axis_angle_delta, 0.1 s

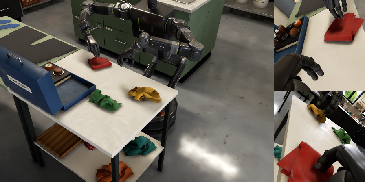R 424 -213 48, 11 25 -96, 38 88 28, 40, tips 15 19 124, 24 74 125, 6 74 125, -10 41 66, -21 39 60. L 473 100 111, 0 0 -100, -43 90 0, 50, tips 15 -14 124, 24 -79 125, 7 -79 125, -10 -40 66, -22 -39 59. Base. Camera 1643 998 1044, -65 -45 -61, -59 81 3

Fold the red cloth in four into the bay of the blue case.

right position: 0.6 1.3 1.2; rotation: -0.90 0.43 0.01 5.2; gripper: 4.0; thumb: 0.0 0.0 0.0; index: 0.0 0.0 0.0; middle: 0.0 0.0 0.0; little: 0.1 0.0 0.0
left gripper: 5.0; thumb: 0.0 -0.1 0.1; index: 0.0 0.0 0.0; middle: 0.0 0.0 0.0; ring: 0.0 0.0 0.0; little: 0.0 0.0 0.0
base: 0.0 0.0 0.0
